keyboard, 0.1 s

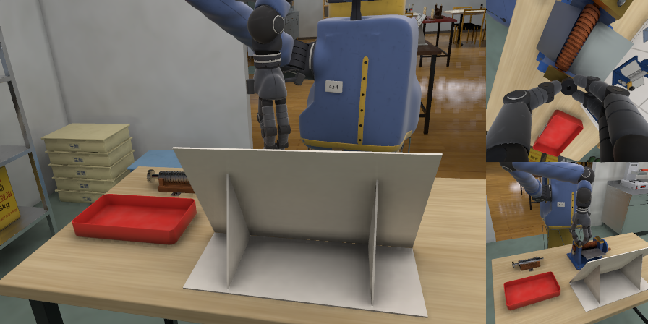R 45 319 893, 0 100 0, 22 0 -98, 19, tips 0 -21 176, 15 20 177, -15 20 177. Camera 492, -3 38 93, 100 7 0

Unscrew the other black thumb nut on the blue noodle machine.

> q9 x15
